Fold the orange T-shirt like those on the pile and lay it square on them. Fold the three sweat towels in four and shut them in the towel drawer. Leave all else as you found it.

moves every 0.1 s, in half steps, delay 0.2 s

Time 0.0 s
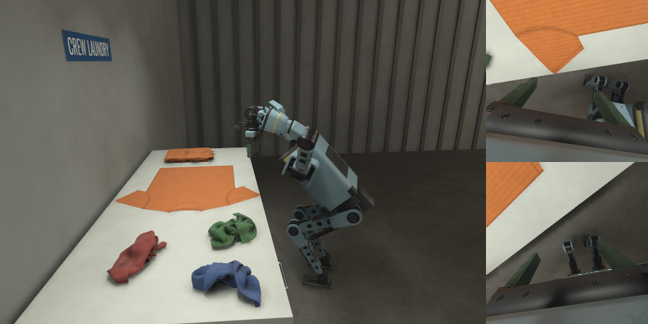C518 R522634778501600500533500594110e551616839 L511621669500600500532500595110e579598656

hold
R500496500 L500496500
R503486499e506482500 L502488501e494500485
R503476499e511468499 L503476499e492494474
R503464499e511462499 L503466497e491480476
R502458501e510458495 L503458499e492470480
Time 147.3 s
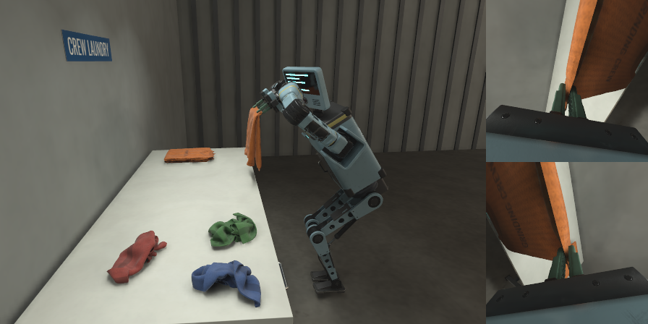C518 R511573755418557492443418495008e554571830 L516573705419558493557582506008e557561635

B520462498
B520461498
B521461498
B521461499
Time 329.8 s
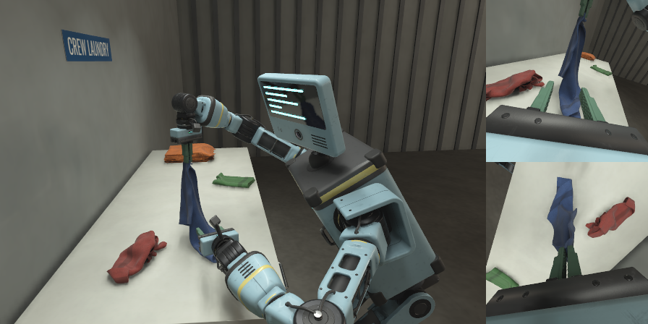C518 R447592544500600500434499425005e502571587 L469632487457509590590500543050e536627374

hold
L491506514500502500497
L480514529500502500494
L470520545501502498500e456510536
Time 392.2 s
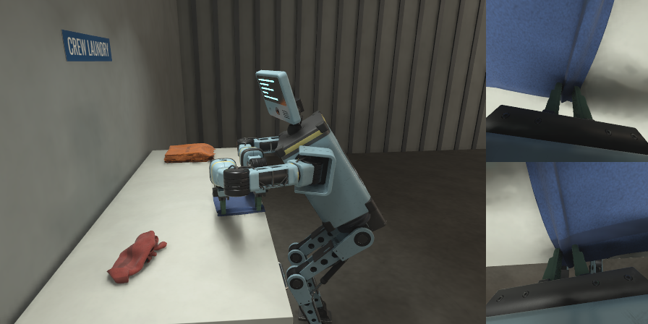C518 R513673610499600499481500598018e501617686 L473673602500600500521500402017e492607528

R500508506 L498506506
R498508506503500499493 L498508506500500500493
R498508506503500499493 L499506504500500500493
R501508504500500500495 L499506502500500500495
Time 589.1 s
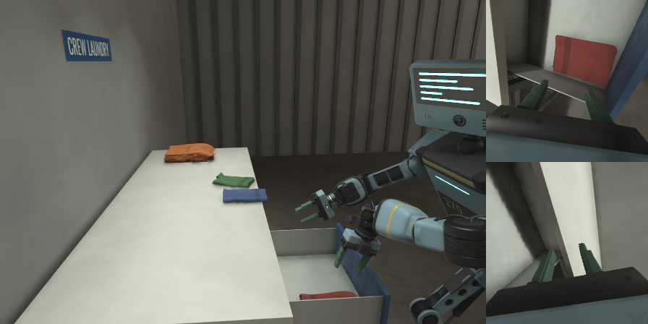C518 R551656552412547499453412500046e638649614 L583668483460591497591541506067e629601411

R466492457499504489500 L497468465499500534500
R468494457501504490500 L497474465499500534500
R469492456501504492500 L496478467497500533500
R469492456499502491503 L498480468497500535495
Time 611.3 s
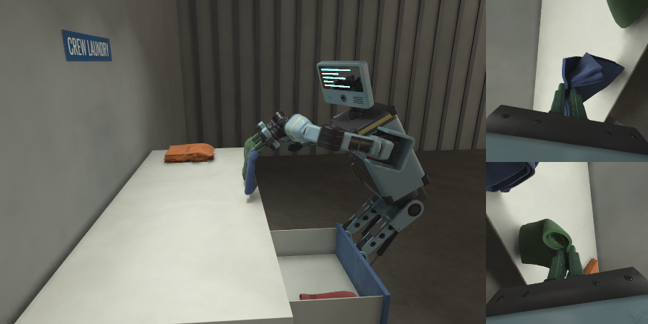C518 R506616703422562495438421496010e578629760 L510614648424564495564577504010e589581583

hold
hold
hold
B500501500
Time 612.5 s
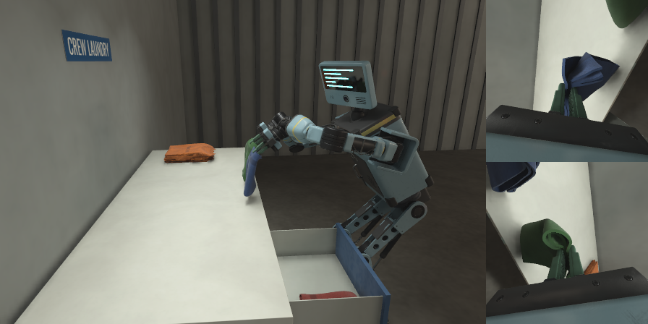C518 R508616696422562495438421496010e580629752 L512614641424564495564577504010e592581576

B494524500
B494526500
B494528500
B493530500
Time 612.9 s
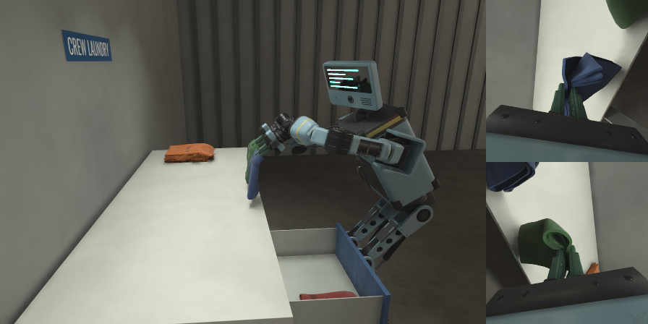C518 R511616685422562495438421496010e583629742 L515614630424564495564577504010e595581565

B492531500
B492533500
B492535500
B492536500
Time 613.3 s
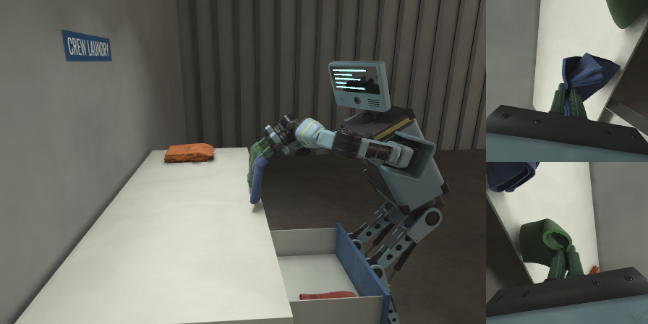C518 R515616671422562495438421496010e587629728 L519614616424564495564577504010e599581552

B492537500
B492538500
B491538500
B491538500
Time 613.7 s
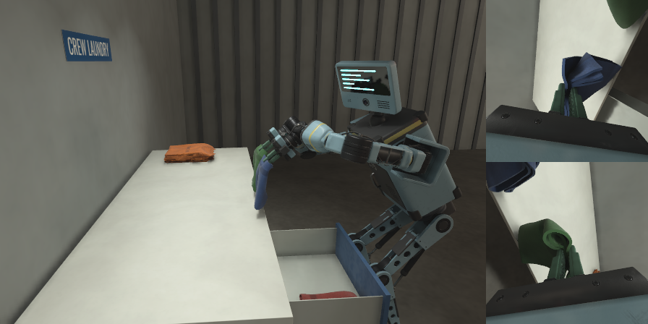C518 R520616655422562495438421496010e592629712 L524614600424564495564577504010e603581535

B491539500
B491539500
B491539500
B491539500
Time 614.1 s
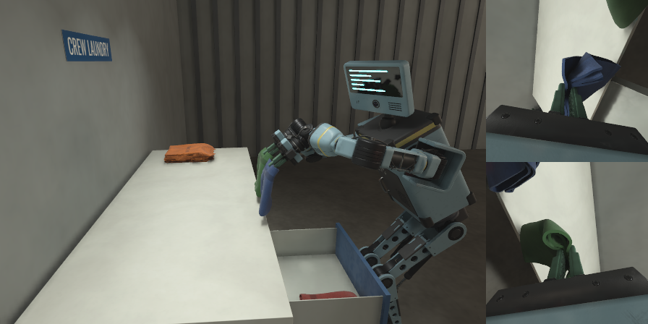C518 R525616638422562495438421496010e597629695 L529614583424564495564577504010e608581519

B491538500
B491537500
B492536500
B492536500
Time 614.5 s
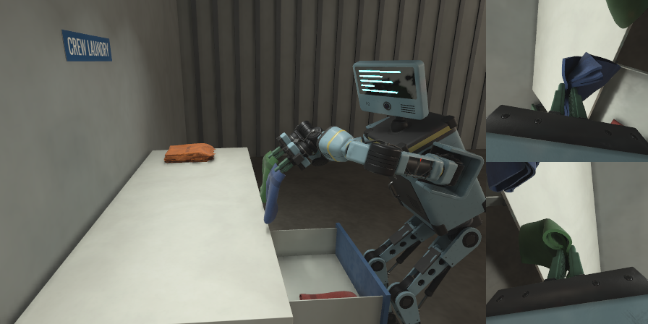C518 R530616621422562495438421496010e602629678 L534614566424564495564577504010e613581502

B492534500
B492533500
B493531500
B494529499
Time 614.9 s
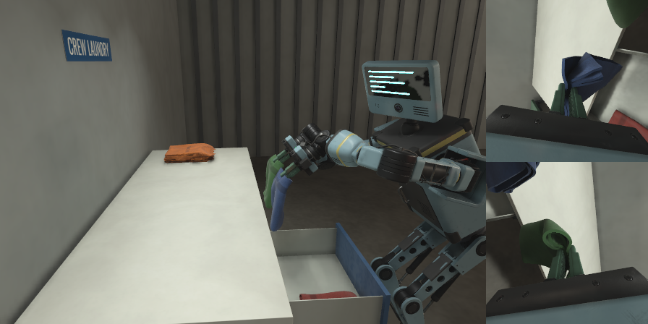C518 R534616606422562495438421496010e606629663 L538614551424564495564577504010e618581487

B494527500
B494526500
B494523500
B495521500
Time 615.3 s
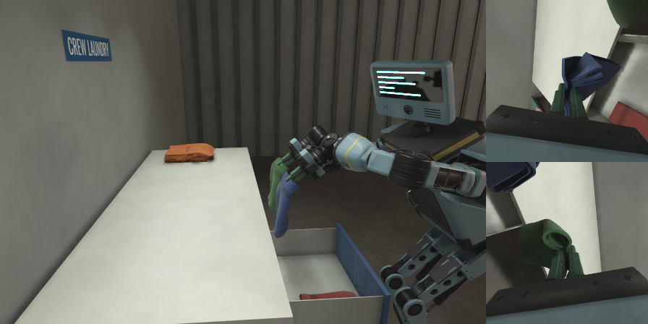C518 R538616594422562495438421496010e609629651 L541614539424564495564577504010e621581474

B496519500
B497516500
B497513500
B497511500
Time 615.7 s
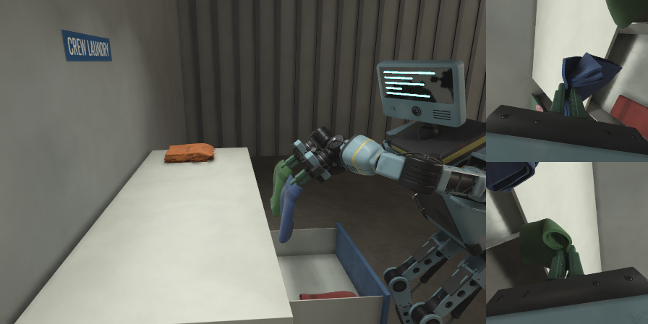C518 R540616586422562495438421496010e612629643 L544614531424564495564577504010e623581466

B498508500
B499505500
B499503500
hold
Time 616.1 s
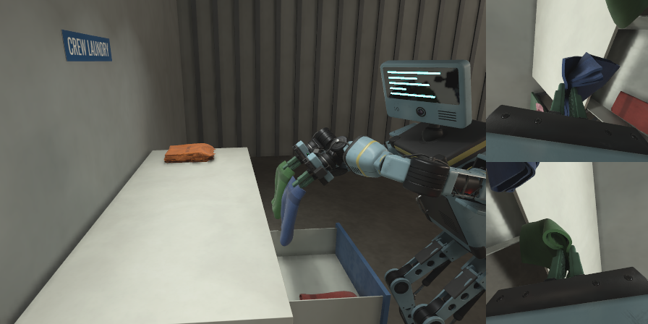C518 R541616582421562495438421496010e613629639 L545614527423564495564577504010e625581462

hold
hold
hold
hold
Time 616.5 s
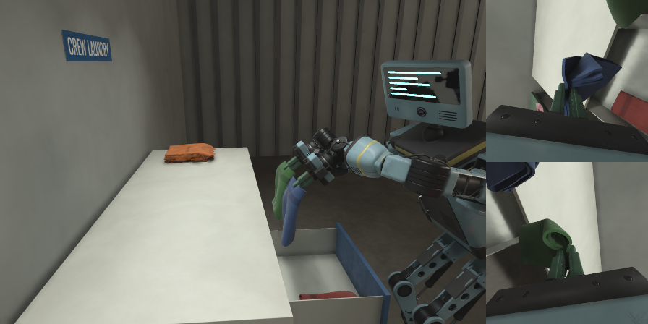C518 R541616582422562495438421496010e613629639 L545614527424564495564577504010e625581462

hold
hold
hold
hold
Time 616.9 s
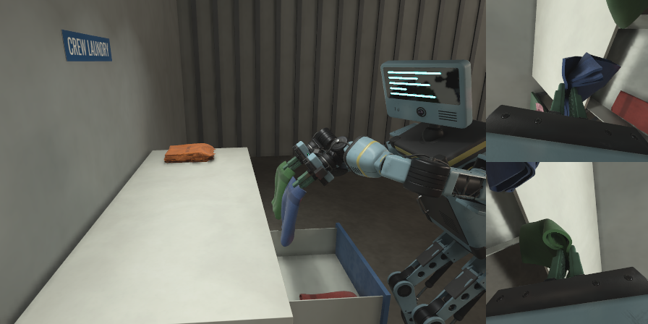C518 R541616582422562495438421496010e613629639 L545614527424564495564577504010e625581462

hold
hold
hold
hold
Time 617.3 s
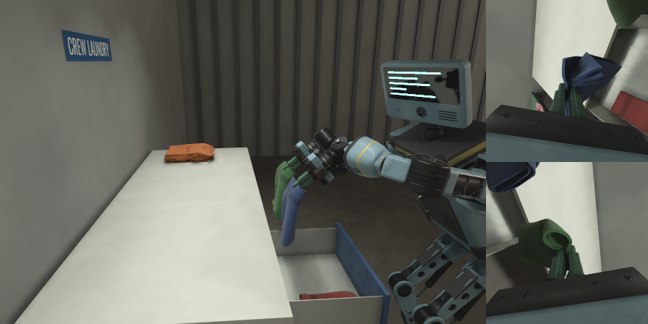C518 R541616582422562495438421496010e613629639 L545614527424564495564577504010e625581462

hold
hold
hold
hold
hold
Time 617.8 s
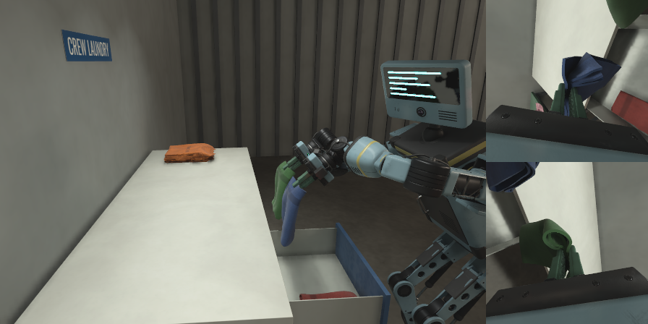C518 R541616582422562495438421496010e613629639 L545614527424564495564577504010e625581462

hold
L500512500501500498500
L499528502499500496500
L497542503501500492500
L497550503501500490500
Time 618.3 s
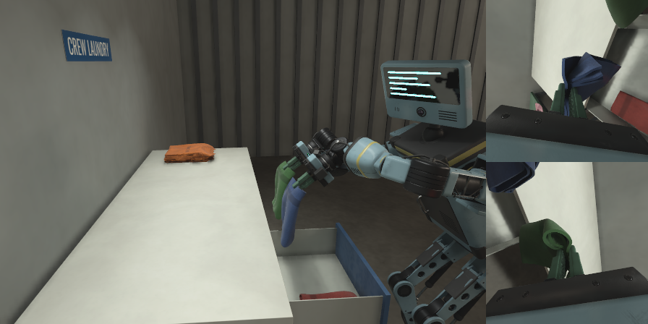C518 R542616582422562495438421496010e613629639 L545617527424565495565576504010e624583462

L497556503499500489500
L495556502499500491500
L495554502501500492500e493518508
L494554500501500490500
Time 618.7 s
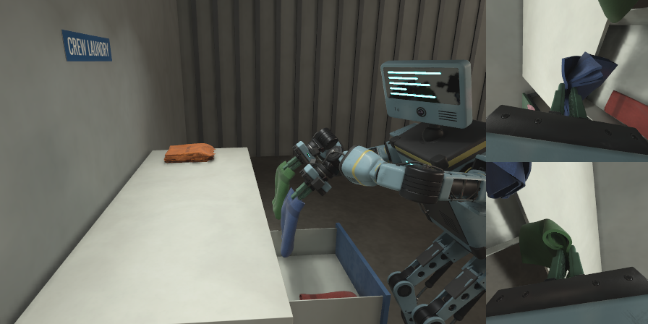C518 R541616582422562495438421496010e613629639 L544629528429570495570571504010e622588464

L493554502502500488500
L491554501500500487500
L491554501499500489500
L491552501501500490500
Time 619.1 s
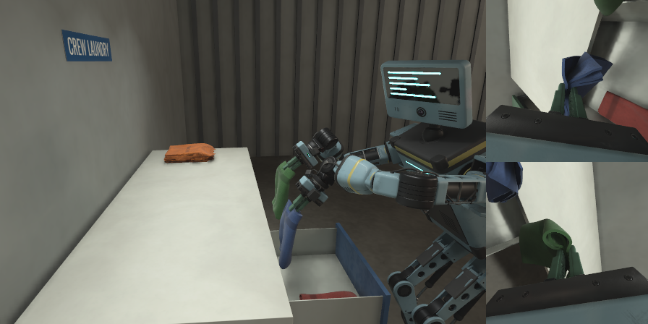C518 R541616582422562495438421496010e613629639 L542641528435576496576565505010e620593466

L496552501502500488500
L500554500499500489500
L502554501501500492500e497518508
L502554501501500492500
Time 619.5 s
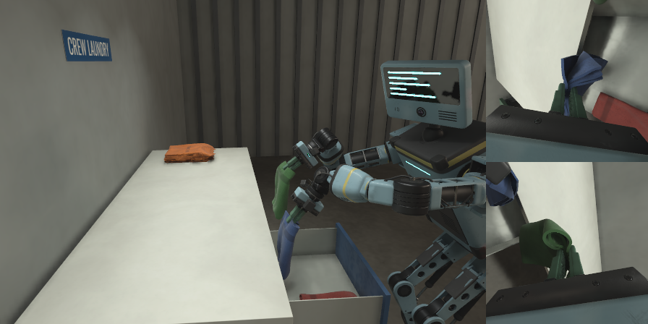C518 R541616582422562495438421496010e613629639 L541653528441581496581559505010e619599469

L502554501501500490500
L506556500501500490500
L522544499501500492500
L538536500501500492500
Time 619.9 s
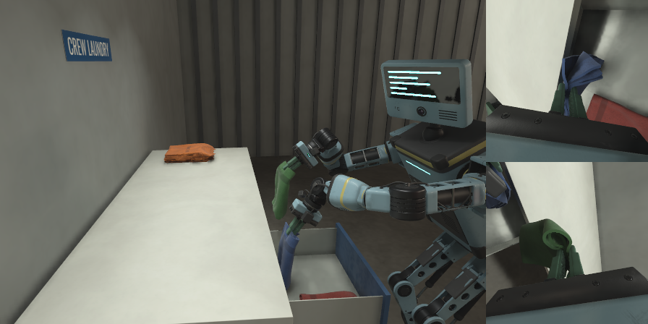C518 R541616582422562495438421496010e613629639 L542665528447585497584553506010e618605471

L544530500499500489500
L548530502499500489500
L550526502501500490500e506504483
L551526500501500490500e506502483
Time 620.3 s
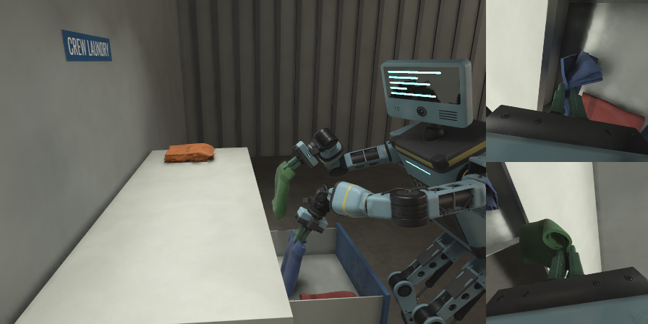C518 R541616582422562495438421496010e613628639 L551672528452588497588548506010e619608468

L549526500499500489500
L547530499499500489500
L544534500502500488500
L542538502502500488500
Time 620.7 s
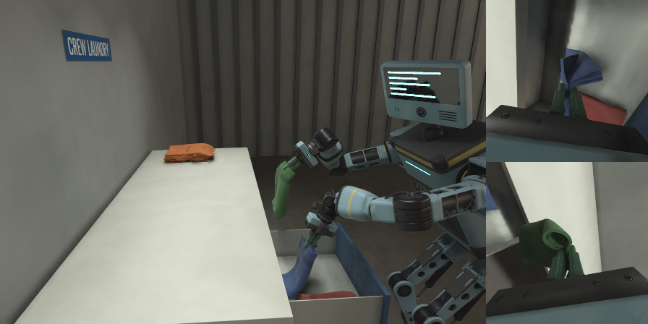C518 R541616582422562495438421496010e613629639 L562678528458591497591542506010e621609465

L540540501500500487500
L538542500500500487500
L535544501500500487500
L533544503501500485500e501516503
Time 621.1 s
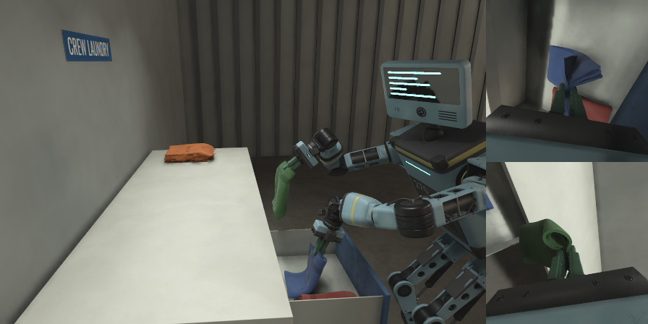C518 R541616582422562495438421496010e613629639 L571687529467594498594533506010e622614464

L533546503501500485500e501516504
L531546502501500485500
L528548503501500485500
L527550503503500486500
